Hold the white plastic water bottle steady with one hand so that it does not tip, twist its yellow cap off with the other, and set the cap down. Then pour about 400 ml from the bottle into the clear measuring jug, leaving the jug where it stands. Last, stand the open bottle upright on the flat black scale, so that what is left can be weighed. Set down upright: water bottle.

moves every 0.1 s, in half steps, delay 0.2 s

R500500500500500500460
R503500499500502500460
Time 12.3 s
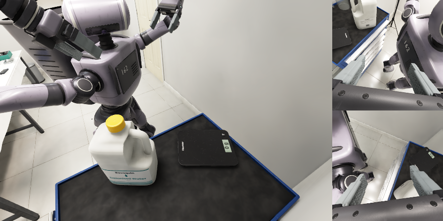C541 R441540364545580539584477451094e372550325 L492544442453567442420495559094e507556526

R503502497500506500460
R509506495502514501500
R515510491503522499460
R521512487503530499483
R524512486503534497500
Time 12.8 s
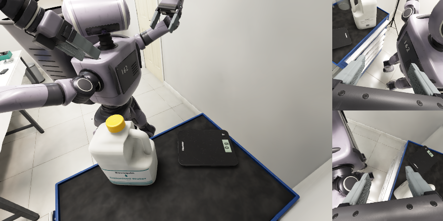C541 R442541363547580538582477447061e371550325 L492544442453567442420495559094e507556526

R525514487505536498500
R526514485504538500500
R524514485503538499500
R524514485503538499500
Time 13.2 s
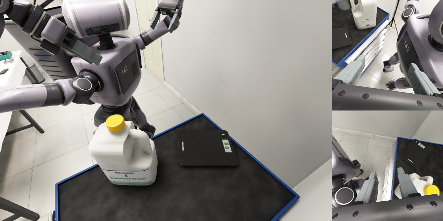C541 R448544360557578526564479426044e368550327 L492544442453567442420495559094e507556526

R524514485505538498500
R522514484505538498500
R522516484503538499500
R522516484503538499500
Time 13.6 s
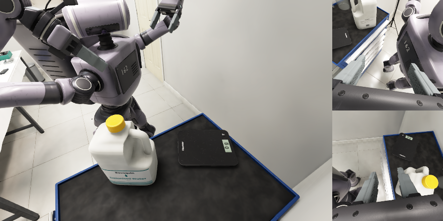C541 R453547357563577512540481410044e364548332 L492544442453567442420495559094e507556526

R522516484503538499500
R522514484505538498500e498476523
R522514484505538498500e510480507
R522516484504538500500e519482495
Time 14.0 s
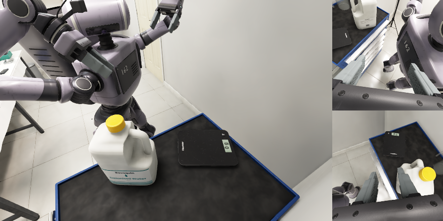C541 R458550353564576495513483402044e362542338 L492544442453567442420495559094e507557526

R520514485503536499500e522482494
R520514485503536497500e525482493
R520514485505538498500e528480495
R520516485504538500500e533476495
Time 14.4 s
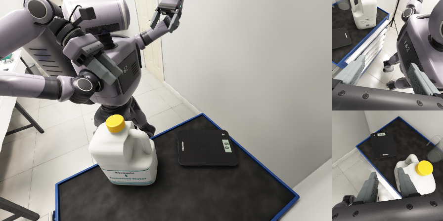C541 R462553350562576480485486402044e367538337 L492544442453567442420495559094e507556526

R520516485503538499500e537476496
R520516485503538497500e537476495
R518516484505538498500e541476496
R518514484504538500500e545476496
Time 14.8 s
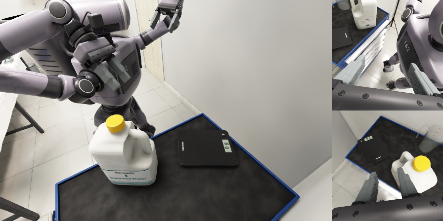C541 R467557347555576466458490410044e375533336 L492544442453567442420495559094e507556526

R519514487504538500500e550478496
R519516487505538498500e551480494
R517516486503538497500e552482492
R517516486503538499500e555486494
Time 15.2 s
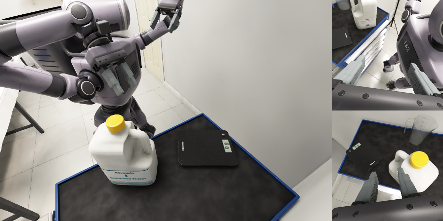C541 R470559344545577456437493423044e382529336 L492544442453567442420495559094e507557526

R517516486504538500500e558490493
R519516487505538498500e558494493
R516516488503538497500e553490499
R516516488503538499500e549486508
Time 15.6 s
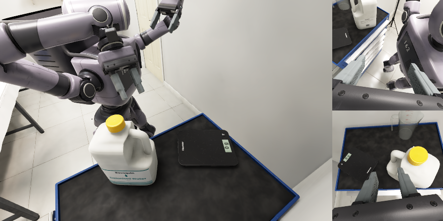C541 R474563341532578447418496443044e394526334 L492544442453567442420495559094e507557526

R516514488504536500500e550490505
R518516488504536500500e548494506
R516518488503536499500e547494508
R515520487501536498500e547500503
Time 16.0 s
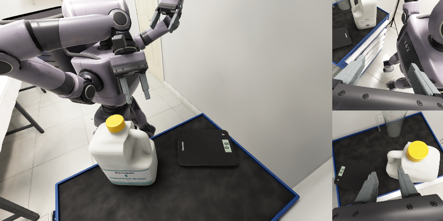C541 R479566338516580443404498471044e408524335 L492544442453567442420495559094e507556526

R511524485495534498500e545502502
R505534483487530499500e542504503
R502540481480524500500e542508499
R500540480478518501500e539508500
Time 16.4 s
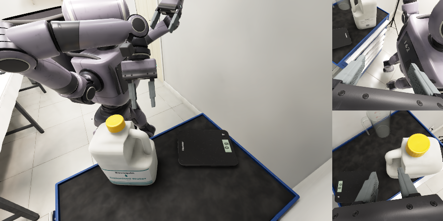C541 R481571335501579439400500497044e418524336 L492544442453567442420495559094e507557526

R498532484480514500500e532506501
R498522490487508501500e522506499
R498512495493504501500e512506497
hold
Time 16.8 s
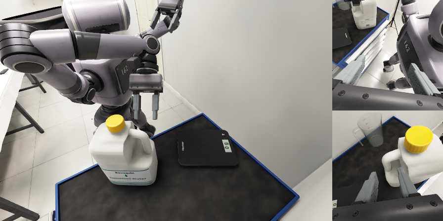C541 R481579331493569428401500510044e425525336 L492544442453567442420495559094e507556526

R500500500
hold
hold
R501506498498500499500
R500512496496500500500
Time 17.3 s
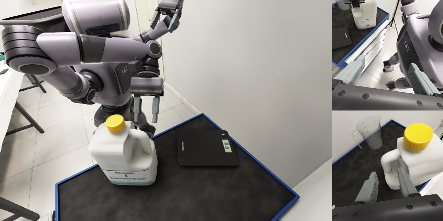C541 R481580331491568427401500511044e425526336 L492544442453567442420495559094e507557526

R500522489490500502500e518508495
R502532481484502502500e526520485
R501536472484502502500e523524482
R497532466487500501500e513520486
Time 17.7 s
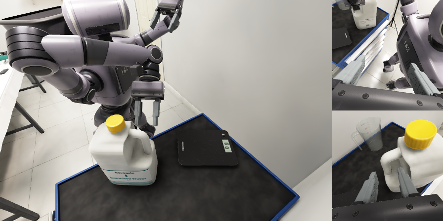C541 R482584328490562423401500512044e429528334 L492544442453567442420495559094e507556526

R496526465488500501500e506514487
R496524465490500502500
R495522472493500501500
R495514481496500500500
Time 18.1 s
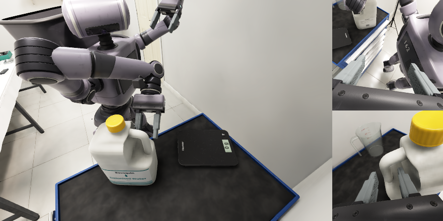C541 R481589322489556418401500513044e431531332 L492544442453567442420495559094e507556526

R498506490
hold
hold
R500500500498500499460
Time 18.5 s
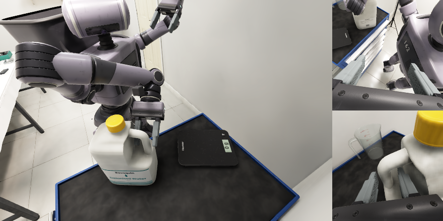C541 R481592318489553416401500513044e431532331 L492544442453567442420495559094e507556526

R500500500498500499460
R500500500500500500460
hold
R498500499499500502476
hold
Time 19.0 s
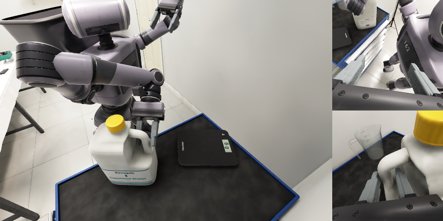C541 R481592318489553416401500513024e431532331 L492544442453567442420495559094e507556526

hold
hold
hold
hold
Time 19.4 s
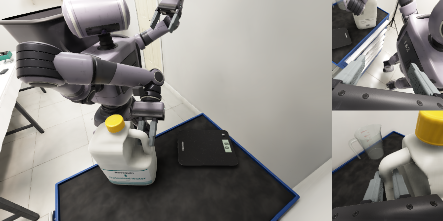C541 R481592318489553416401500513024e431532331 L492544442453567442420495559094e507556526

R500488500
R500474500
R500454500
R498440504499500508500
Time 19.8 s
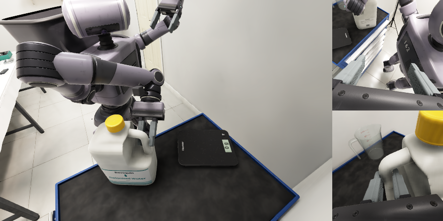C541 R481592318490553416401501513024e430532331 L492545441453567442420495559094e507557526

R499438506497500512500
R500454504
R499474502
hold
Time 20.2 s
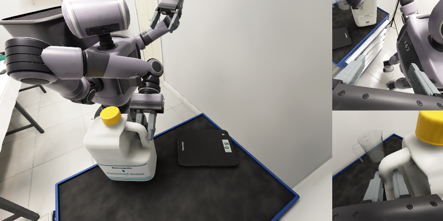C541 R481582318489554417401500513024e426529332 L492544442453567442420495559094e507556526

hold
R498492504499500508500
R498492504498500510500
hold
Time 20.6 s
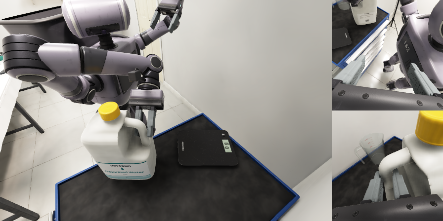C541 R481580318490554416401501513024e426529332 L492544441453567442420495559094e507556526

hold
R504494506497496507500
R512494507496490509500
R524494510496482509500
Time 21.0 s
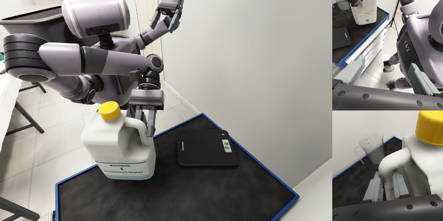C541 R481580318489553416401499513024e426529333 L492544441453567442420495559094e507556526

R533492515499476508500
R544492519499468508500
R549492522497464507500e505514485
R550492524497462507500e506524476
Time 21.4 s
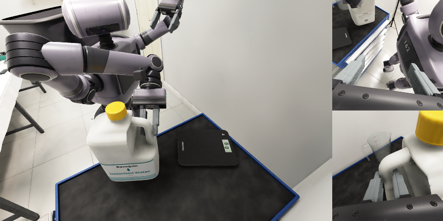C541 R486581319499552415400498500024e427528333 L492544441453567442420495559094e507556526

R547492527498464505500e505516485 L499500502500500500474
R547488532498464505500e502502496 L499500502499502497500
R547488538498462505500e501506492 L500500500498506495500
R545490542495462507500e506514487 L502500496498514490500
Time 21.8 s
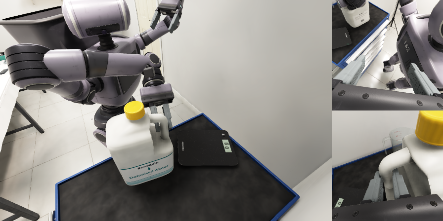C541 R497580324522552418404498473024e428532329 L492544441453567442420495559094e507557526

R542492543495462507500e507512490 L506502492497518483500
R541492546496464505500e505502498 L507502490494522480500
R536490551497464503500e501496503 L506500492494526478500
R534490557496462505500e501496503 L507502490495528476500
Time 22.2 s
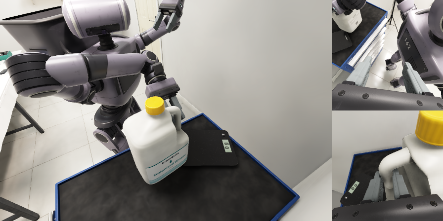C541 R507580332544553428415498447024e428536326 L493545440454569445425502566068e508556523

R532490556494462504500e501496503 L507502488495528476500
R529492559494462504500e503496503 L507502488494528478500
R525492563495462502500e504498502 L507500490494528478500
R521492566495462502500e505498502 L507500490494528478500
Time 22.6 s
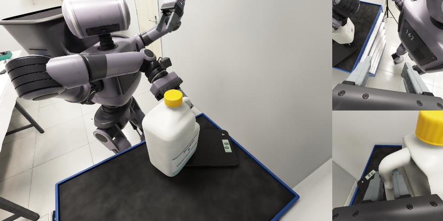C541 R516580344565554446436499423024e428537326 L495545437456576452443518581068e509554514

R518490567493464501500e507496503 L507502488497528477500
R513490569493464501500e505496504 L507502488497528477500e494480473
R510490572493462501500e503496503 L507500490498530479500e489474480
R505492572493462501500e503498503 L507500490498530479500e488472482
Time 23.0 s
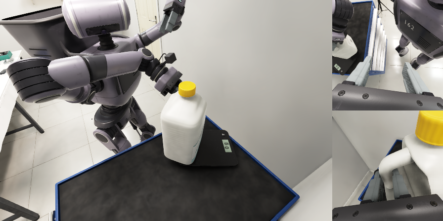C541 R521580358577554467460500408024e429538325 L497546434459581459465528589068e509551508

R502492571494462499500e503496503 L507502490498530479500e486472483
R496492573494462499500e503496503 L507502488498530479500e486472483
R492490573494464499500e503496503 L507500488498530479500e485472480
R487490573495464498500e502496505 L507500490500530480500e485472480
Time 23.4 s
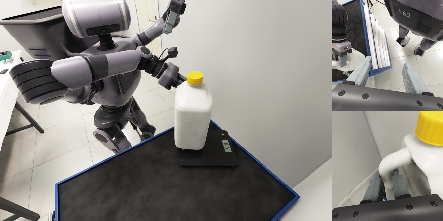C541 R523580373583554491489501401024e430539325 L499546431464587466491533594068e506545504

R485492574495462498500e503496503 L509500491500530480500e483474479
R481490573495462498500e503496503 L509502489500530480500e483476479
R476492570495462498500e502494505 L509506489502532481500e483478479
R471494570493462495500e503496503 L507508488502532481500e485480480
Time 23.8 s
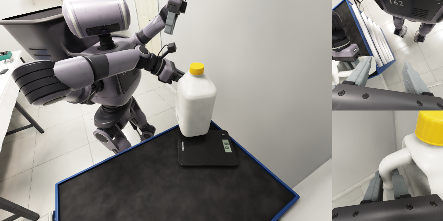C541 R521580387583555512513502401024e431539325 L501546429469591472514533593068e503540500

R467498569493462495500e505496504 L507512488502532481500e484482482
R464502567495464496500e505498504 L509516489503530484500e486484483
R460502565498464495500e505498504 L509520489503530484500e486486483
R455504561496462494500e505496504 L509522489504532482500e493494482
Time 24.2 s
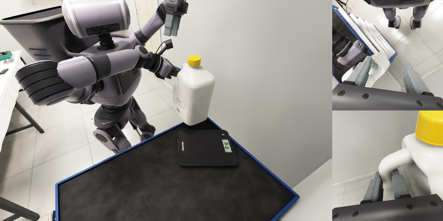C541 R516581402576555535541502409024e433540325 L503548426476595480540528587068e499536496

R453506558496462494500e505494504 L507522488505532483500e496500479
R449512556496464494500e508498506 L507522488506532485500
R448520554496464494500e513502506 L510524487506532485500
R449526545498466495500e515504506 L510522487507532484500
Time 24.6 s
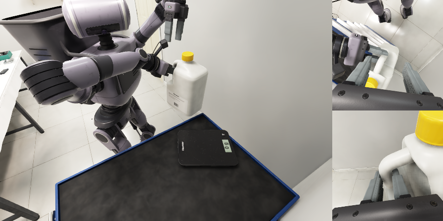C541 R507583416563554556565503424024e434540326 L505553424484598487562520576068e498534492

R456526535498472495500e515506505 L509518489509530484500
R468520523496480494500e512504503 L509516489508528486500
R479508513496488494500e505502502 L507514490507524490500
R492498503e498502499 L505510493503518493500
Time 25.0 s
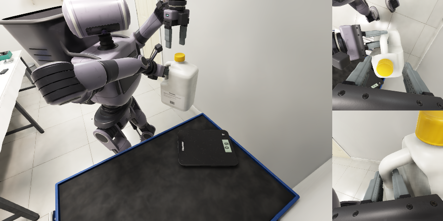C541 R497590427547553570581504442024e439542327 L508558421494600496580508560068e497535487

R496494498499498493500e496500500 L502504496502510495500
Re494498499
R500490496499500488500e492498499 L500500500
R500490496498500486500e492498499 L500500500500500500500
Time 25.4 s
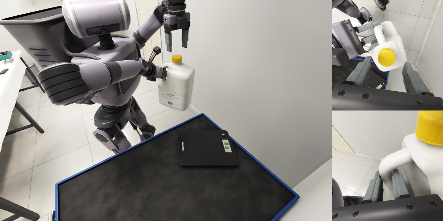C541 R494593429543554572585504447024e441542327 L509560419499600500588501548068e497536484

R502490496498500486500e495500498
Re496502498
R499492497500500491500
hold
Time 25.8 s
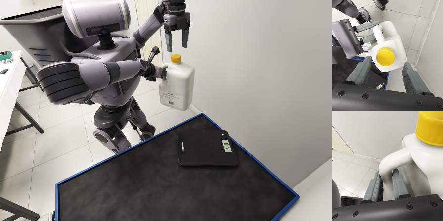C541 R494593429545552572585500447024e440542327 L509560419500600500588500548068e496536483

hold
R500490496498500490500
hold
L497498501
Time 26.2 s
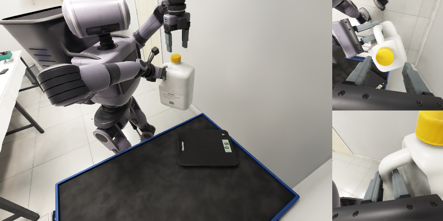C541 R494593429546552572585500447024e440543327 L509560419500600500588500548068e496536483

L497498503
hold
hold
hold
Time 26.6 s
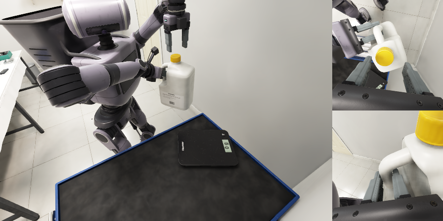C541 R494593429546551572584499447024e440543326 L509560419500600500588500548068e496536484

L496506498
L495514498
L492526499503500499500
L490536498
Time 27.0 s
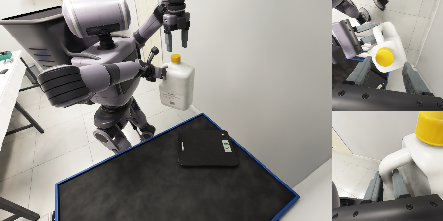C541 R494593429546551572585499447024e440543326 L509561419500600500588500548068e497536484

L493538497
L496534498
L497524501
L497514501
